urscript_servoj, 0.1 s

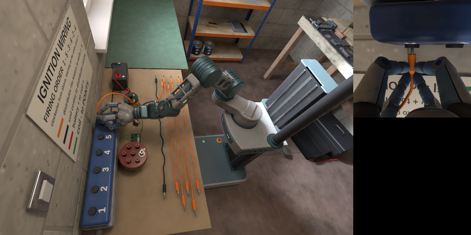R joints 41 -65 46 98 35 -31 -16, 820 -12 984, 96 -11 -25, 26 68 69, 12, tips 0 -19 156, 19 0 156, 0 13 158, -15 0 158. Torso joints 579. Base. Camera 638 479 1715, -20 -53 -83, -98 15 14
servoj([0.7099, -1.1288, 0.7957, 1.7126, 0.6138, -0.5470, -0.2817])
rq_move(235)
set_thumb([0.000, -0.019, 0.156])
set_index([0.019, 0.000, 0.156])
set_middle([0.000, 0.013, 0.158])
set_ring([-0.015, 0.000, 0.158])
set_torso([0.579])
set_base([0.000, 0.000, 0.0000])

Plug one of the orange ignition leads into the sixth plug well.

servoj([0.6998, -1.1110, 0.8352, 1.6951, 0.6029, -0.5479, -0.2863])
rq_move(255)
set_thumb([0.000, -0.016, 0.155])
set_index([0.014, 0.000, 0.155])
set_middle([0.000, 0.003, 0.153])
set_ring([-0.005, 0.000, 0.153])
set_base([0.000, 0.000, 0.0003])
